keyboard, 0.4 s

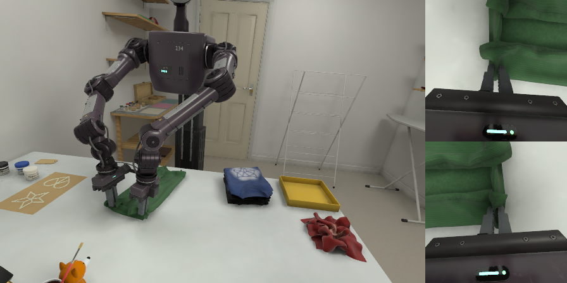R -336 516 687, 10 99 -8, -29 -4 -96, 7. L -215 517 652, -13 99 -1, 29 5 96, 7. Base. Camera 548, 2 34 94, 100 -7 0

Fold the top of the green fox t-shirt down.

R> d6 r23 w18 k3 j1 L> d6 r23 w18 k4 j1 x1
